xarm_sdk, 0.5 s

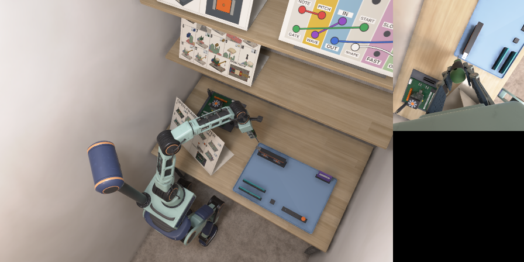R 520 -250 244, 11 -16 -98, -76 -65 2, 31. Base. Camera -65 -619 1800, 26 37 -89, 52 -83 -19
arm.set_servo_cartesian([519.5, -250.4, 243.7, 178.9, -11.0, -49.2])
arm.set_gripper_position(192)
base.move(0.0, 0.0, 0.0)

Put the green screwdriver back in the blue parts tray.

arm.set_servo_cartesian([486.7, -322.5, 227.2, 178.6, -0.4, -32.1])
arm.set_gripper_position(150)
base.move(0.0, -0.1, 0.0)
